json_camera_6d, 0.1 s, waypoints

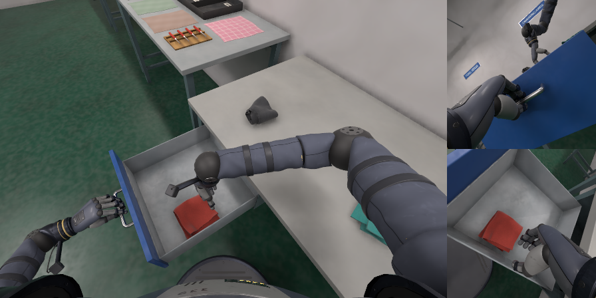R -50 173 642, 23 83 50, -47 -36 81, 37, tips 15 21 124, 21 73 125, 4 73 125, -13 74 122, -28 75 109. L -347 214 666, 65 5 76, -54 74 41, 0, tips 15 -41 124, 23 -51 124, 5 -50 123, -13 -54 121, -27 -58 109. Base. Head 0 54. Camera 1371, 0 -59 -81
{"right": {"position": [-0.050, 0.173, 0.642], "rotation": [-0.851, 0.426, -0.309, -0.471, -0.357, 0.807], "gripper": 0.037, "thumb": [0.015, 0.021, 0.124], "index": [0.021, 0.073, 0.125], "middle": [0.004, 0.073, 0.125], "ring": [-0.013, 0.074, 0.122], "little": [-0.028, 0.075, 0.109]}, "left": {"position": [-0.347, 0.214, 0.666], "rotation": [0.540, 0.673, -0.506, -0.535, 0.738, 0.411], "gripper": 0.000, "thumb": [0.015, -0.041, 0.124], "index": [0.023, -0.051, 0.124], "middle": [0.005, -0.050, 0.123], "ring": [-0.013, -0.054, 0.121], "little": [-0.027, -0.058, 0.109]}, "base": [0.000, 0.000, 0.000], "head": [0.000, 0.944]}

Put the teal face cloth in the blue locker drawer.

{"right": {"position": [-0.044, 0.146, 0.604], "rotation": [-0.851, 0.422, -0.313, -0.473, -0.357, 0.806], "gripper": 0.043, "thumb": [0.015, 0.017, 0.124], "index": [0.021, 0.076, 0.125], "middle": [0.004, 0.076, 0.125], "ring": [-0.013, 0.077, 0.122], "little": [-0.028, 0.079, 0.109]}, "left": {"position": [-0.347, 0.212, 0.661], "rotation": [0.539, 0.675, -0.505, -0.532, 0.737, 0.417], "gripper": 0.000, "thumb": [0.021, -0.078, 0.103], "index": [0.019, -0.034, 0.115], "middle": [0.005, -0.045, 0.120], "ring": [-0.012, -0.049, 0.119], "little": [-0.027, -0.057, 0.109]}, "base": [0.000, 0.000, 0.000], "head": [-0.001, 0.942]}
